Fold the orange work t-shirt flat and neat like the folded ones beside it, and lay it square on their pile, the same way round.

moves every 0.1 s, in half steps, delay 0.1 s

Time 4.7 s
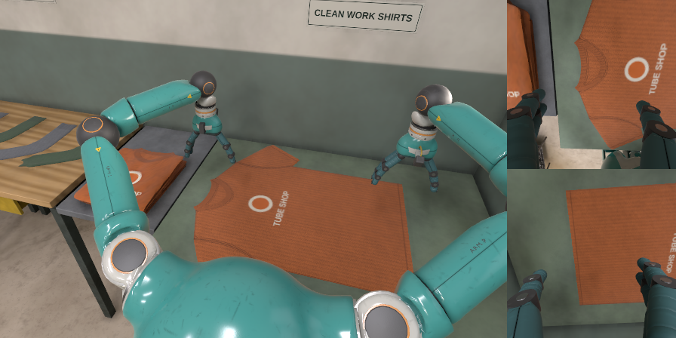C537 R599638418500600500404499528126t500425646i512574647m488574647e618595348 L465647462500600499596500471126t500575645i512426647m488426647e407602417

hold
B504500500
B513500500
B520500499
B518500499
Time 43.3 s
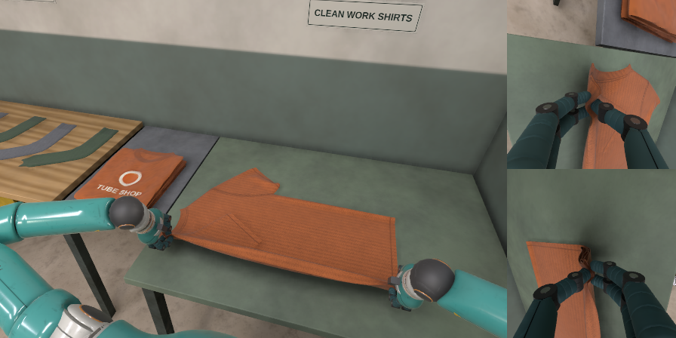C537 R586677364514587548476550417000t500492645i512506646m488505646e612603274 L438678406514587548524450583000t500506645i512492646m488493645e359622356

R498508495495500502500e486478507 L498508495496500500500
R498514490490500502500 L498512490490500502500e499516506
R497518486488500503500 L497518488488500503500e500522509
R495520481487500505500 L494522484487500505500
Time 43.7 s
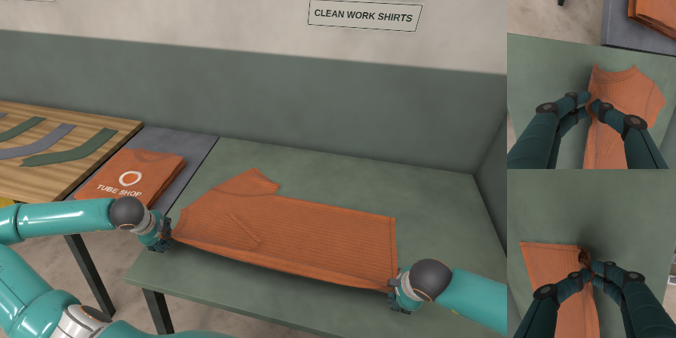C537 R585679363513588545475547415000t500492645i512506646m488505646e609597275 L438679405513588545525453585000t500506645i512492646m488493645e359623357

R494520480485500504500 L493520482485498504500
R495520481486500503500 L495520481488498503500
R496522479490500502500 L495520481490500502500
R494520478493500501500e497494501 L494520480493500501500
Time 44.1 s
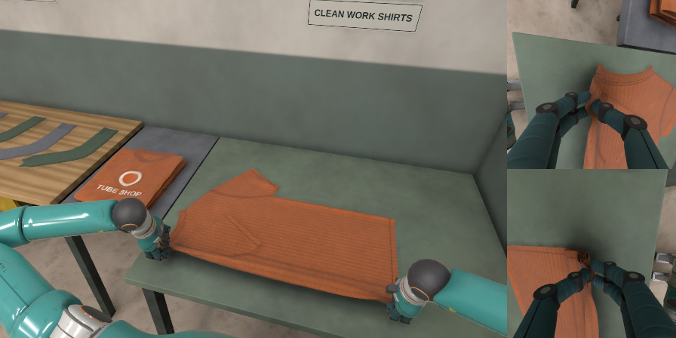C537 R584684358510593535474536410000t500492645i512506646m488505646e610599277 L436685400510593535525463590000t500506645i512492646m488493645e359627358

R493518477e491482500 L493520477
R493516477e490484498 L494518478499502502500e495496491
R495514482 L495514482e492528494
R496508489 L496508489500500500500e489542495
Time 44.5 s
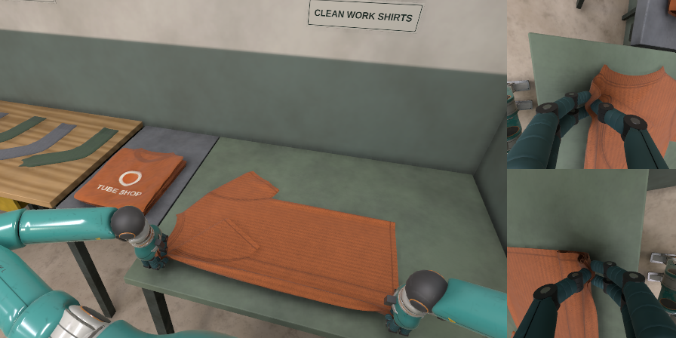C537 R583687353510594532474534410000t500492645i512506646m488505646e609597277 L435688396509594533526466590000t500506645i512492646m488493645e358626357

L495502496e496528498
R501500498 L498500499500498500500
hold
L500500500
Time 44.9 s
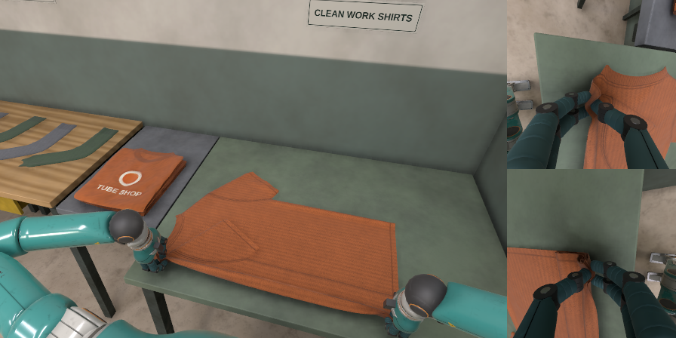C537 R582689352510594533474534410000t500492645i512506646m488505646e608596276 L434690395509594533526466590000t500506645i512492646m488493645e357632356

hold
Rt500525484i500482490m500481489 Lt500476484i500520489m500518490
Rt500506495i500499497m500498497 Lt500495494i500504496m500502497
Rt500486500i500516500m500517500 Lt500516500i500486500m500485501
Rt500480501i500521501m500522501 Lt500522501i500481501m500479501
Rt500477502i500522501m500523501 Lt500524503i500478502m500478502
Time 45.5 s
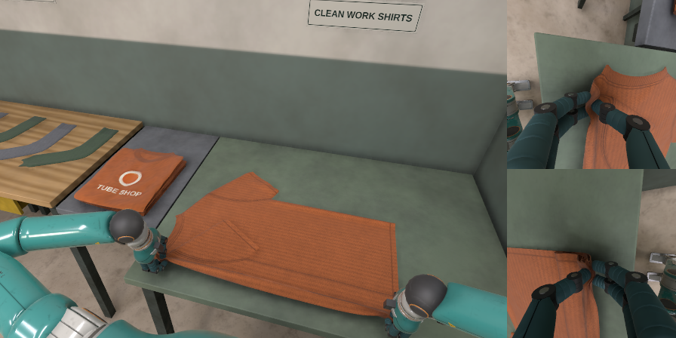C537 R582689352510594532474534410002t500490643i512510645m488509645e608596276 L434690395509594533526466590001t500509643i512490645m488490645e357632356

Rt500488501i500512501m500512501 Lt500513501i500489501m500488501
Rt500496500i500504500m500504500 Lt500504500i500496500m500496500
hold
Rt500501500i500499500m500499500 Lt500499500m500501500
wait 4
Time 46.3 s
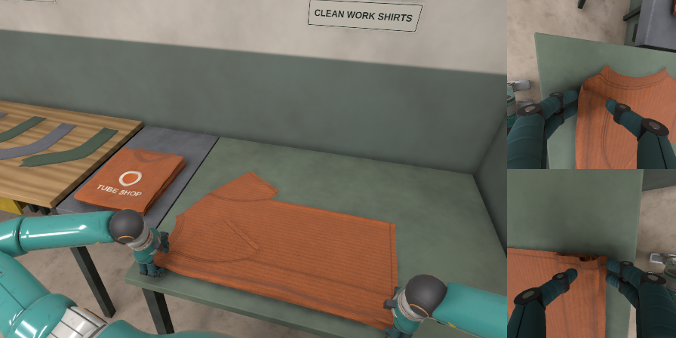C537 R582689352510594532474534410040t500471645i512528646m488528647e608596276 L434690395509594533526466590040t500529645i512472646m488472647e357632356

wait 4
R500486500497500501500 L499486497497500501500
R501472498495500502500 L499472497493500501500
R501460498490502502500 L499460497490502502500
R500454500487502505500 L501454498488502503500
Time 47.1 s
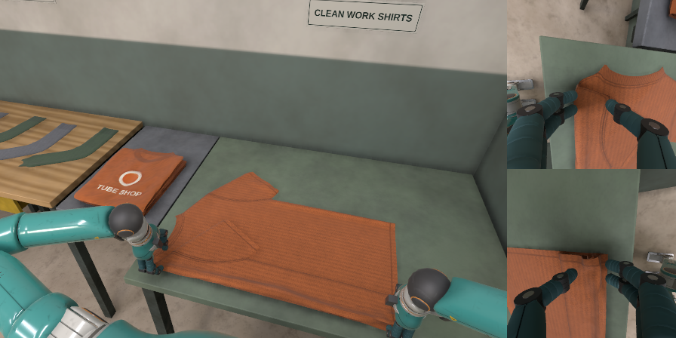C537 R582686351509595531474532409040t500471645i512528646m488528647e607594275 L434687394509595531526468591040t500529645i512472646m488472647e357630356

R501454503489500506500 L501454503488500503500
R503458508489500504500 L504456506488500503500
R504460515488500503500 L507460514488500503500
R507464525489500504500 L512464523490500502500
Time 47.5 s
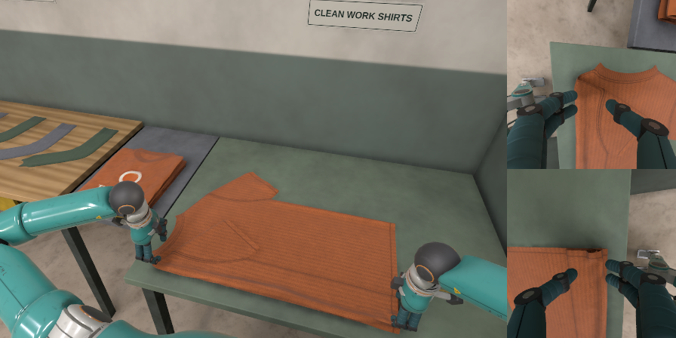C537 R582676352506597522472523407040t500471645i512528646m488528647e606592274 L434676395507597522527477593040t500529645i512472646m488472647e360631361

R510466537490500502500 L518464534490500502500
R513470545490500502500 L522466540489500504500e543504552
R515474550490500502500 L523472547489500504500e542484544
R518478554492500503500e483492554 L526476551492500503500e543484541
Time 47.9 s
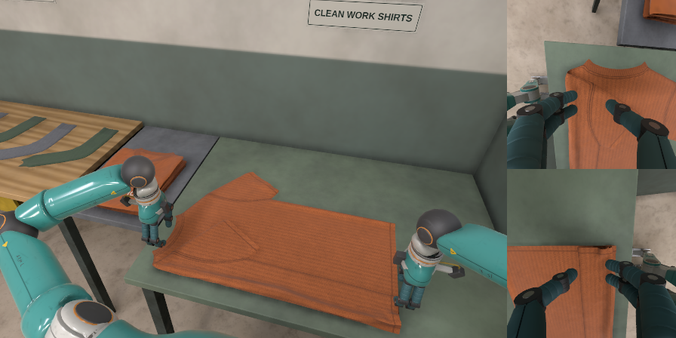C537 R585667361504599513472514405040t500471645i512528646m488528647e603589282 L439668403504599513528487595040t500529645i512472646m488472647e368635372

R514486548495500502500e495508546 L524484545495500502500e536488533
R510492537497500501500e499508537 L519488537496498500500e527486523
R506496520497500501500e499504522 L509494519
R502498505 L502498505500500500500
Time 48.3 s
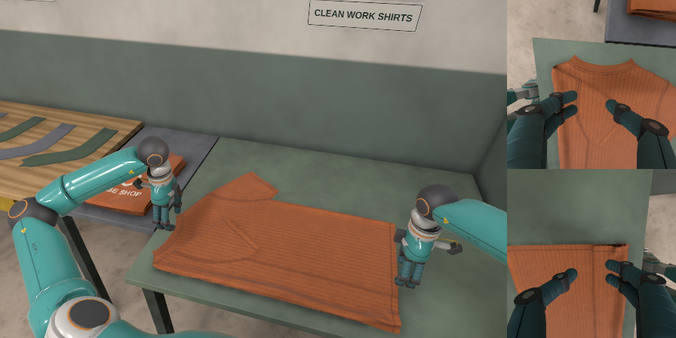C537 R587664369502600509472509404040t500471645i512528646m488528647e600588293 L443664411503600508528492596040t500529645i512472646m488472647e376632379

hold
hold
B501500500
B509500500
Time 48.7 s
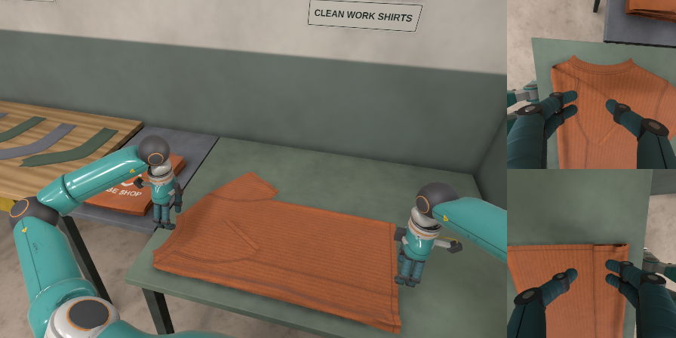C537 R587664370502600508472508404040t500471645i512528646m488528647e600589294 L443664412503600508528492596040t500529645i512472646m488472647e377632380

B523500500
R501504507500500500500 B538500500
B549500500
B554500500
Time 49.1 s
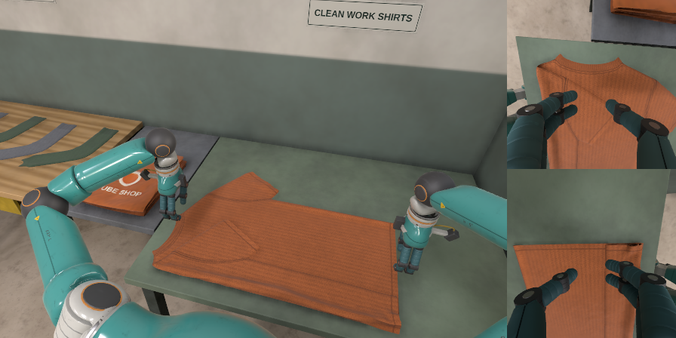C537 R591664381502600509472509405040t500471645i512528646m488528647e603589303 L446664423503600508528491596040t500529645i512472646m488472647e379631388

B553500500
B546500501
B535500501
B520500500
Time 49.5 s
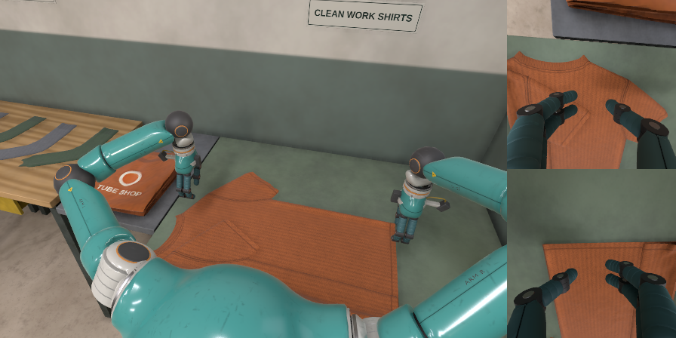C537 R596665401502600508472509404040t500471645i512528646m488528647e609589325 L452664443503600508528492596040t500529645i512472646m488472647e386632410

hold
hold
hold
R502500501
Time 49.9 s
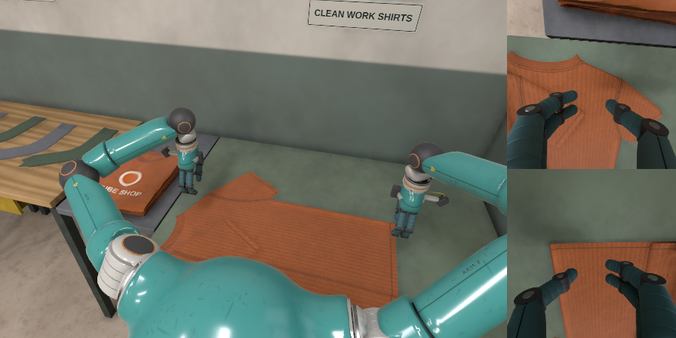C537 R597664405502600509472509404040t500471645i512528646m488528647e611589330 L453664447503600508528491596040t500529645i512472646m488472647e387632415

hold
hold
hold
hold
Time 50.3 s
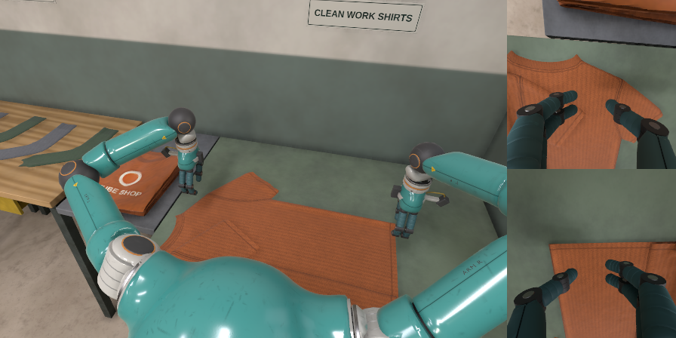C537 R598664405502600509472509404040t500471645i512528646m488528647e611589329 L453664447503600508528492596040t500529645i512472646m488472647e387632415

hold
R502504505 L508504508
R503506508e502506510 L516506518e518498514
R503510512497500501500e504510515 L524510526497500501500e525492518
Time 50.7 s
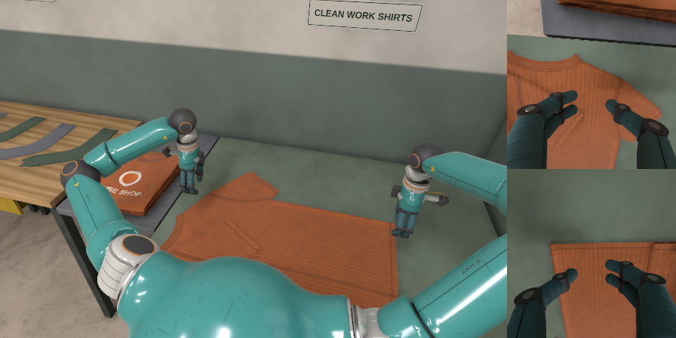C537 R598665406502600509472509404040t500471645i512528646m488528647e610589330 L455665448503600508528492596040t500529645i512472646m488472647e388632415

R504512515e501510518 L530512531e529490519
R505514518e499508522 L536514538e535494524
R506514520498500499500e499510523 L539514541500500500500e543504527
R507514523497500501500e497510527 L542516544497500501500e551510529
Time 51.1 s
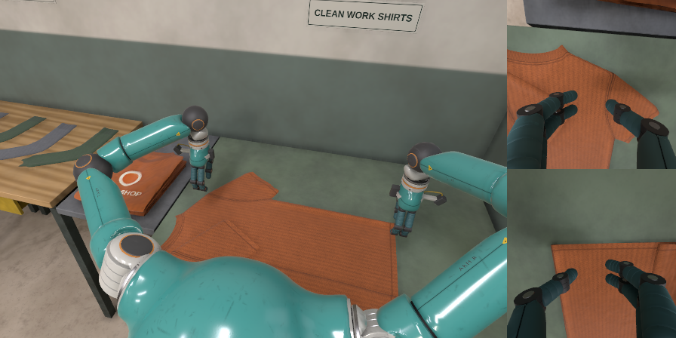C537 R599667410502600507472507404040t500471645i512528646m488528647e611591334 L461667456502600506528493596040t500529645i512472646m488472647e394630420

R507516523497500501500e497510527 L543518547
R507516523e500514526 L543516547
R507518523498500499500e500518524 L542518544500500500500
R507516523497500501500e502522525 L544518545497500501500
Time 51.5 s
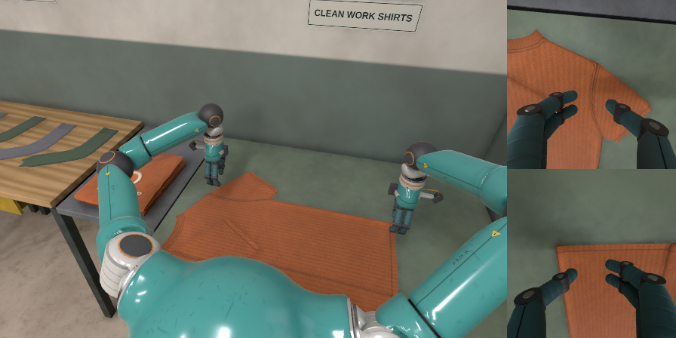C537 R601671415502600505472505404040t500471645i512528646m488528647e610593340 L471671466502600505528495596040t500529645i512472646m488472647e406633426

R507516523e500518524 L543516547
R507518523497500501500e498516525 L543516547
R507516523e498518525 L544518545500500500500
R507516523e499520523 L544516545497500501500
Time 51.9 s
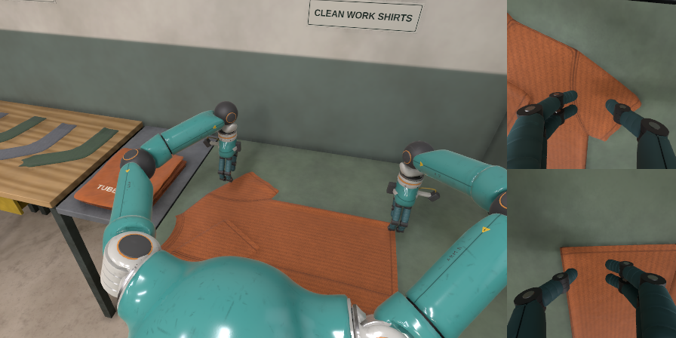C537 R602675420501600503472503404040t500471645i512528646m488528647e610597345 L481675476501600503528497596040t500529645i512472646m488472647e420634431

R508516521497500501500e494516524 L542518544
R508516521e493516525 L542516544500500500500
R506516522e494516524 L540516544500500500500
R505514518498500499500e496516520 L535514539500500500500
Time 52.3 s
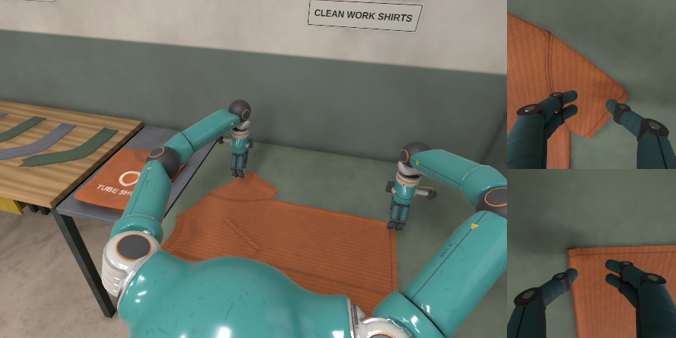C537 R604678425500600501472501404040t500471645i512528646m488528647e609601351 L490678486501600501528499596040t500529645i512472646m488472647e436634433

R506512516e496516518 L531512533499500502500
R505510513e497512512 L525510528
R504508511499500502500e498512510 L519508521500500500500
Re499508506
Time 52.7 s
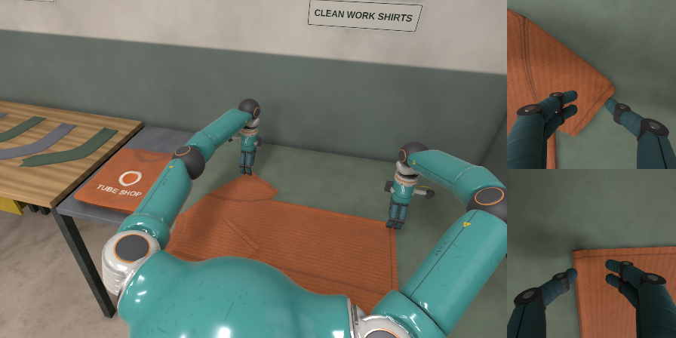C537 R605681428501600500472500404040t500471645i512528646m488528647e608605355 L496681492500600500528500596040t500529645i512472646m488472647e454632431

hold
hold
hold
R500512500 L502514501
